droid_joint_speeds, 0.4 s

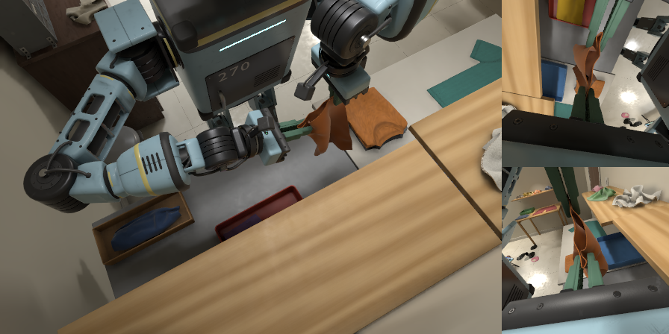R joints 105 52 -90 131 109 -20 -17, 351 -1 434, 8 95 -32, 100 -8 1, 9. L joints 139 19 -94 101 125 -102 -9, 352 70 499, 0 18 -98, -100 0 0, 3. Torso joints 499. Base. Camera 610 -234 1045, -35 13 -93, 47 88 -6

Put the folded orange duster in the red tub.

[0.00, 0.00, 0.00, 0.00, 0.00, 0.00, 0.00, 0.94, 0.00, 0.00, 0.00, 0.00, 0.00, 0.00, 0.00, 0.97, 0.000, 0.000, 0.000, 0.000]
